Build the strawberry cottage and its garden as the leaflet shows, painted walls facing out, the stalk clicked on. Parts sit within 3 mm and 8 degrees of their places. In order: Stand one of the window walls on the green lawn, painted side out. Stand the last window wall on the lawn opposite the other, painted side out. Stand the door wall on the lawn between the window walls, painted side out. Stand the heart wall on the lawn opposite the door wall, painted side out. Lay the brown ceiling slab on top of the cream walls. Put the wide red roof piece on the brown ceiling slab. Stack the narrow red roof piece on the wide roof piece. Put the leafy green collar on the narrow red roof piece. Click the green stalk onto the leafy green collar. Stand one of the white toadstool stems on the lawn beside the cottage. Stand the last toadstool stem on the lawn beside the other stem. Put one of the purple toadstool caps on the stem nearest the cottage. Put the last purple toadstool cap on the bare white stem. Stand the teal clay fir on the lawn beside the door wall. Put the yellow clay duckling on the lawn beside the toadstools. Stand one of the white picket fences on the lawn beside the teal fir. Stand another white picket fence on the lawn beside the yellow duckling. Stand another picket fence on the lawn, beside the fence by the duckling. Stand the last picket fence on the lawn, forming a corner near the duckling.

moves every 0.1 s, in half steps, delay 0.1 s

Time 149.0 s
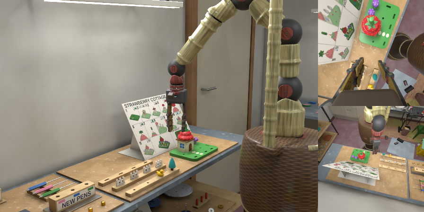C512 R518612652500600501595500468047e586467626

R480532392497482501500
R482534398497484501500
R484538418497490501500
R490542440497494501500
R497538469
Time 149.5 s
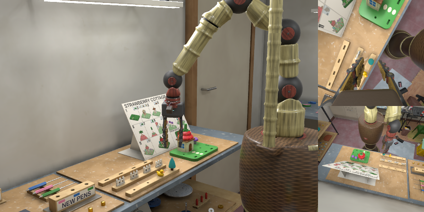C512 R513621626500600501598500482047e578471616

R502528488
R501514498
R503504499
hold
hold
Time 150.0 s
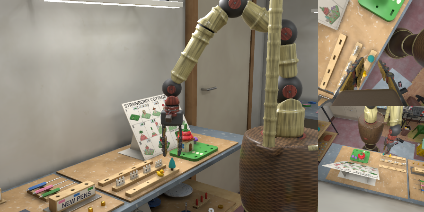C512 R512628621500600500599500483047e574474615

R501510498
R500526500
R502544501
R504552500
R505548498
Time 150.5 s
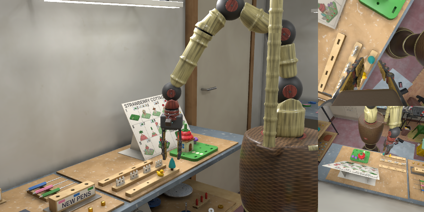C512 R512633621500600500599500483047e570477616

R503534499502500501478
R503522499
R504514500
R503506499499500502500
hold
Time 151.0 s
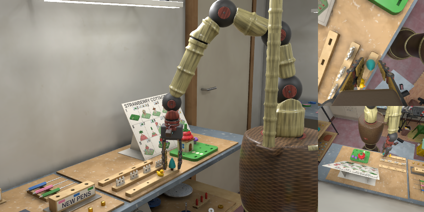C512 R512643621500600501599500483046e564483616

hold
hold
hold
hold
hold
R502482501
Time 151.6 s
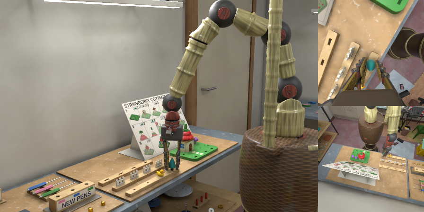C512 R512644621500600500599500483029e564484616

R503468502
R508454514
R515450531
R522450558
R532456582
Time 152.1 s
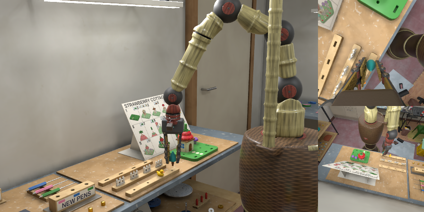C512 R513636624499600500599501483029e570478617

R537466594
R536478599
R536494599
R536504599
R536514596
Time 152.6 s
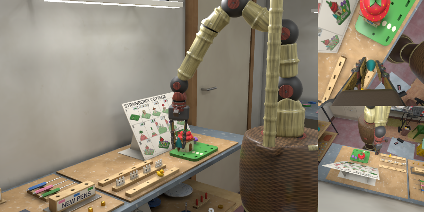C512 R522629649499600499599501483029e578474629

R531524591
R526532572
R518536549
R511532525
R505524507
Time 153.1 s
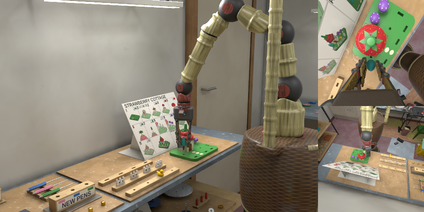C512 R528636670500600499599500483029e577479641

R502512501
R503502499
hold
hold
hold
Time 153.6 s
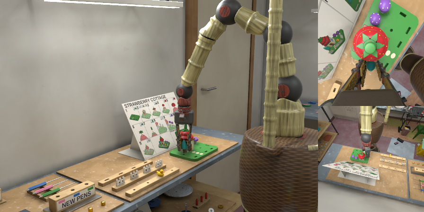C512 R529639671500600500599500483029e575481643

R503500499
R503504499
R504508497
R503508499
R503508499
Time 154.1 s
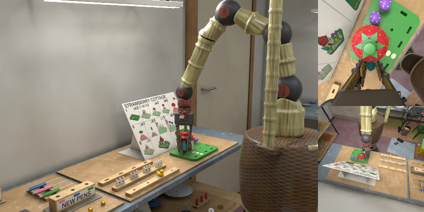C512 R529641671500600500599500483029e575482643

R503506499
R504506500
R504506500
hold
hold
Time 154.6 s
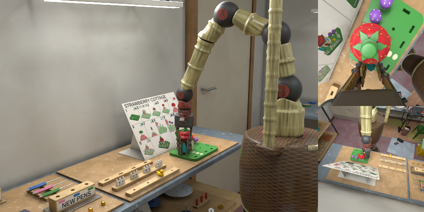C512 R529644671499600500599501483029e573483644

R503498499500500500511
hold
R503496499
hold
hold
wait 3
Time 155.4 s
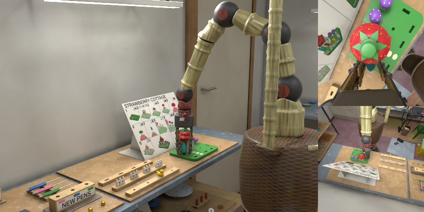C512 R529644671499600500599501483041e573483644

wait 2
R504482500
R503466499500500500497
R499452493500498500500
R495446484500494500500
R485442462500484500500
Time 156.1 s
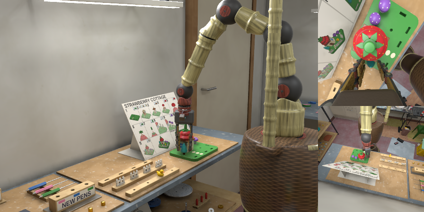C512 R529638671499600500599501484041e576480642

R474444440500472500500
R468454427500464500500
R467464424498462499500
R468474422498462499500
R466478421498462499500
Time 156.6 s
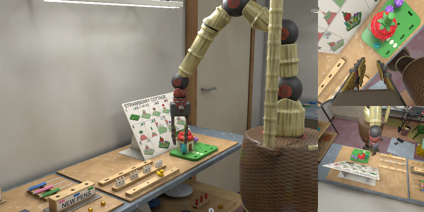C512 R522625655500600501600500509038e580472630

R467484420498462499500
R466490419499462502500
R466494419499460502500
R466498419497460501500
R463502419497462501500
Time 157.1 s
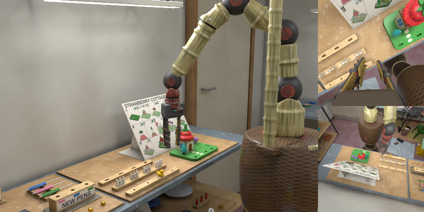C512 R512622633500600501590500543038e577472620

R463508419497462501500
R463514419499462502500
R468522422500464500500
R474532437499472502500
R482540455497484501500
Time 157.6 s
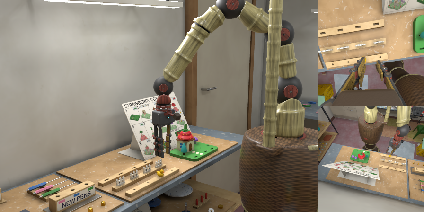C512 R502625612500600501570499571038e569476611

R492538477497492501500
R498528492
R504512497
hold
hold
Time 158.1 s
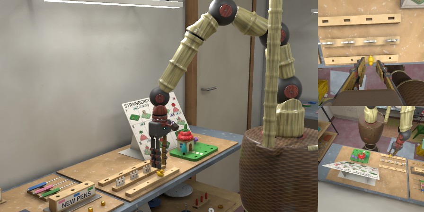C512 R499634606500600500564500577038e563481608

hold
R502514501500496500500
R502528501500494500500
R503538499500496500500
R501534498500498500479
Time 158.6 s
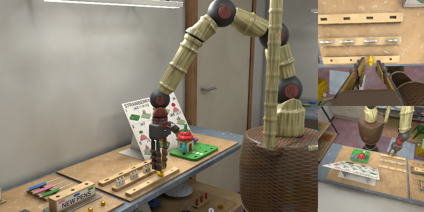C512 R499637606500600500562500578038e561484608

R503526499
R502516501
R504506500
hold
R503496499
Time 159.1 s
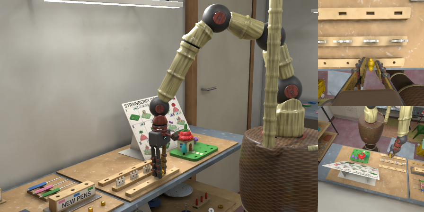C512 R499644606500600500561500579027e557488608

hold
hold
R502482501
R503468502
R510452510
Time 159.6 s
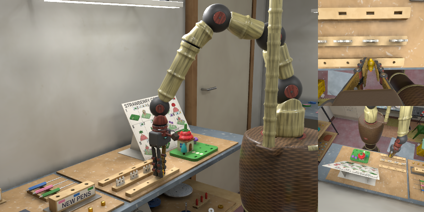C512 R499644606500600500561500579021e557487608

R520444525
R538446551
R554456572
R562464581500502500500
R563468584
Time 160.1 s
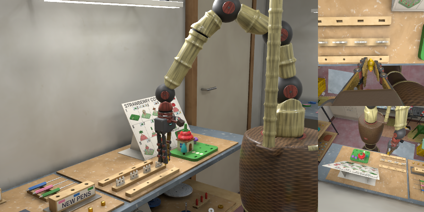C512 R506631616499600499561501579021e568478613

R563472584
R562472585
R564472586
R564472586
R563472588503502499500
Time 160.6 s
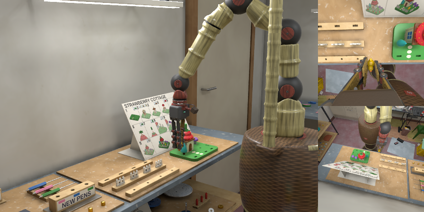C512 R522624639499600499562502578021e582470623

R560470589
R561470587
R560470589
R560474589
R556476591502502497500
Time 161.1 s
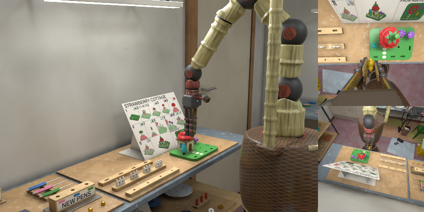C512 R538617662498600499563502578021e595465630

R552486596
R545498596
R533522585
R520544571503502499500
R511572550
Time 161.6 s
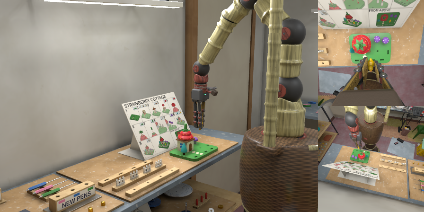C512 R550616687499600499563501577021e598466641

R507586532
R506582515
R503568506
R502548501
R503530499
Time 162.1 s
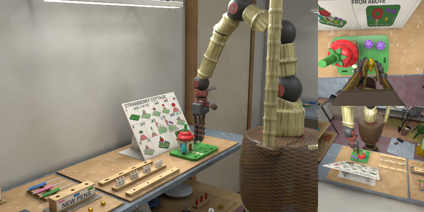C512 R552636695500600499564500577021e589478654

R503512499
hold
hold
hold
R501498498
R501498498500498500500
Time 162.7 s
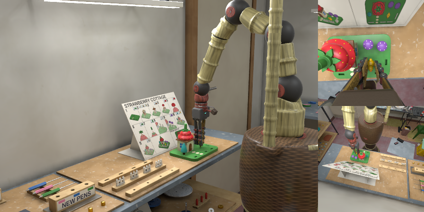C512 R552640695500600500564500577021e587481656

R500500500
R500504500
R503506499
R503506499
R503506499
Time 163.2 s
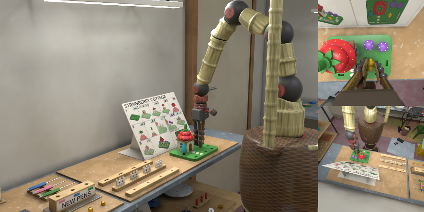C512 R551642695500600500563500577021e586482657

R503506499
R503510499
R503512499
hold
R503496499
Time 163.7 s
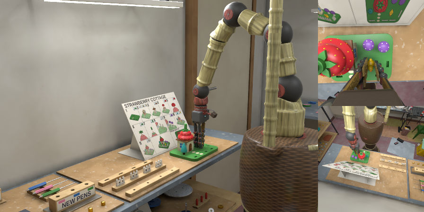C512 R552645695500600500563500577021e585483658

hold
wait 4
R503496499500500500510
R500496500
hold
R500496500499500502500
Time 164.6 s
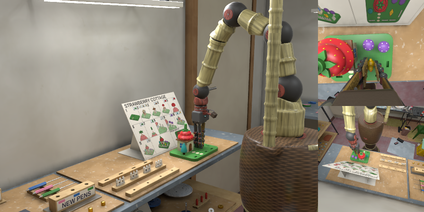C512 R552644695500600500563500577022e585483658

R503496499
hold
hold
hold
R503484499
R503470499500500500491
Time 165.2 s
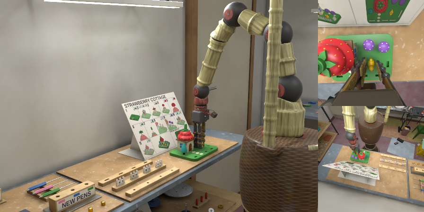C512 R551644695499600500563501577031e585483658

R505456498
R510448494500504500500
R518430492500514500500
R522416485500522500500
R515420469500530500500
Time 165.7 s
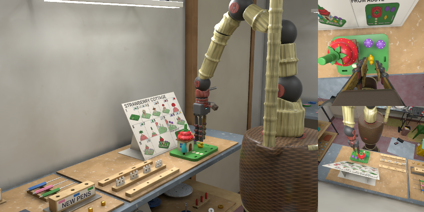C512 R553632694499600500567501574023e592475651

R501434450498538499500
R479452431498544499500
R465466416498550499500
R454482407498552499500
R445490410498552499500
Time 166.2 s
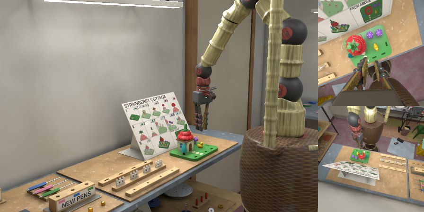C512 R551617679499600501589500545022e599465636

R438498415497550501500
R432500421499550502500
R425504426499552502500
R420506430498552503500
R417510435496552503500
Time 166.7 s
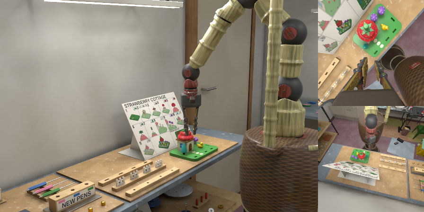C512 R533616657501600502600499499022e592465628

R414512440496552503500
R412516444498552503500
R414522445499550502500
R419532448499544502500
R427542454498538503500
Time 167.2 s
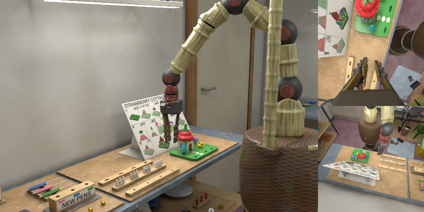C512 R510621641501600501589500453022e576472623

R449550469498526503500
R470550481499514502500
R489540491499506502500
R497526496
R503512499
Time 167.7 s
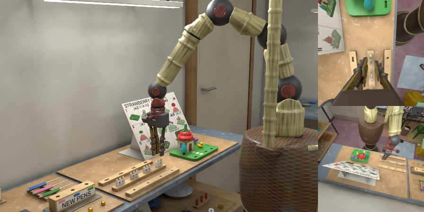C512 R497633633501600500577499436022e562482622

hold
hold
hold
R503510499
R503522499
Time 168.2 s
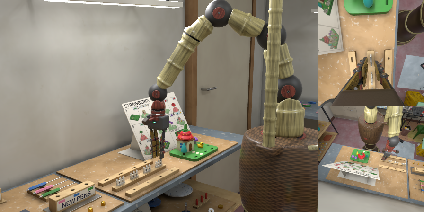C512 R497635633500600500577500436022e561483622

R504528500
R502524501501500503478
R502520501
R503514499
R503504499500500500500
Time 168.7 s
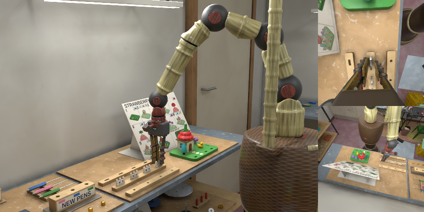C512 R497642633500600500577500436019e558487622

R503498499
hold
hold
hold
R503484499
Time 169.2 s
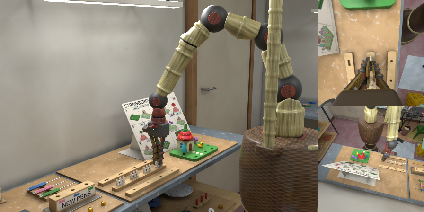C512 R497643633500600500577500436005e557488623

R506468501
R517454510
R532448520
R557448534
R576454548
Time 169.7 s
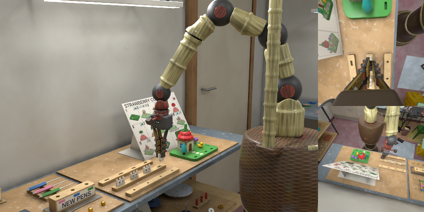C512 R502634636499600500577501436005e563482623

R589468555
R591480558
R593494559
R591504558
R589514557
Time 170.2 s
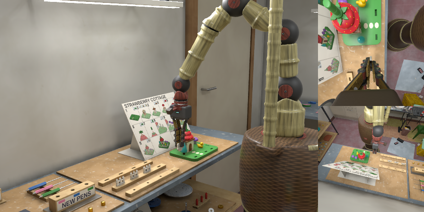C512 R525628651499600500577500436005e579473629

R584520554
R568530543
R548538529
R524536514
R509526505
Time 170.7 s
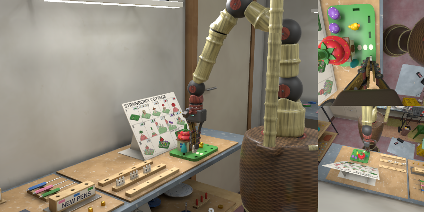C512 R543636663500600500577500436005e584474637

R503512499
hold
hold
hold
hold
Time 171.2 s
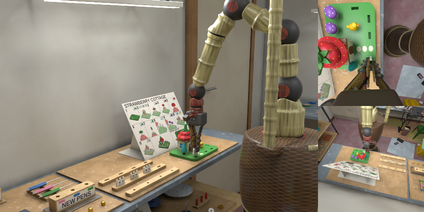C512 R543639663500600500577500436005e582476638

R502498501
R503500502
R503502502
R503504499
R503506499
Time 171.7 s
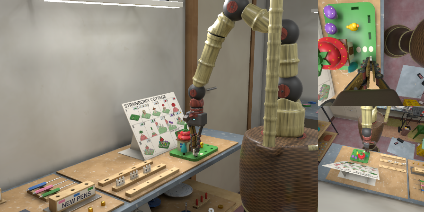C512 R543640663500600500577500436005e582477639

R503508499
R503506499
R503508499
R502508501
R502506501
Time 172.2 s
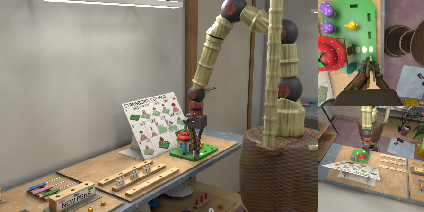C512 R543643663500600500577500436005e580478640

R503502499
hold
hold
R503500499500500500510
R503498499
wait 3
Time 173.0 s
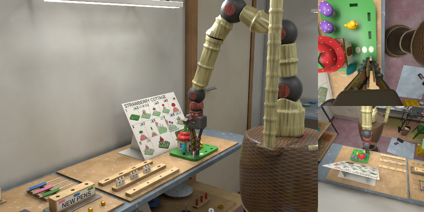C512 R543643663500600500577500436005e580479640

hold
hold
hold
hold
R503484499
R503468499500500500506
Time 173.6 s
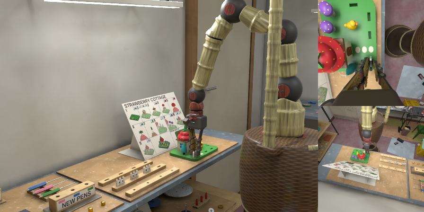C512 R543643663500600500577500436016e580479640

R496456495
R486452488
R464452470
R442454451
R426460440
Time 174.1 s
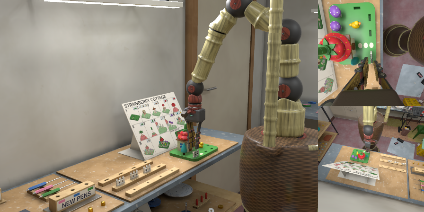C512 R539633660500600501577500436020e584473635

R422470435
R419476436
R419482436
R418486433
R419492432
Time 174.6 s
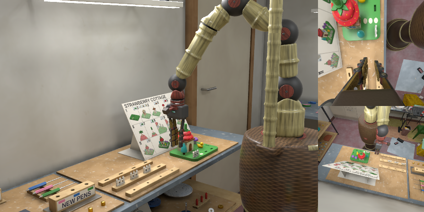C512 R517626643501600501577500436022e577473625

R416498432
R418504433
R421510437
R423516441
R442528451
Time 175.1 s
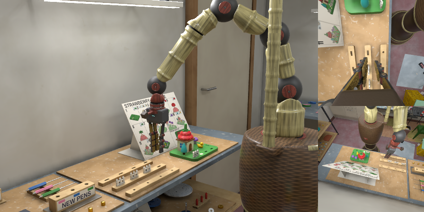C512 R494626625501600501577500436022e564479617

R461534467
R482532483
R496524495
R502510501
hold
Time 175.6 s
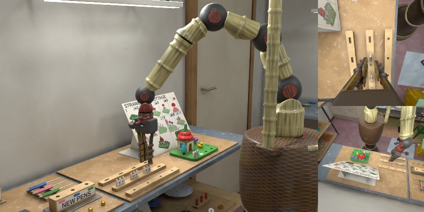C512 R484634617501600500577500436022e555487614

R503498499
hold
hold
hold
R503508499
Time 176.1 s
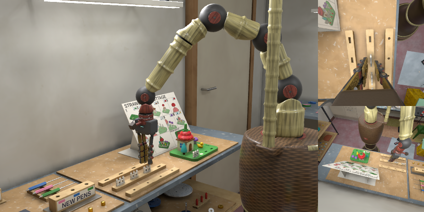C512 R484635617500600500577500436022e554487614

R503520499
R503528499
R503526499500500500478
R504520500
R504512500
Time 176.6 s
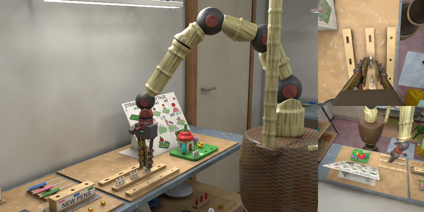C512 R484641617501600500577500436022e551491614

R503504499
R503498499
hold
hold
hold
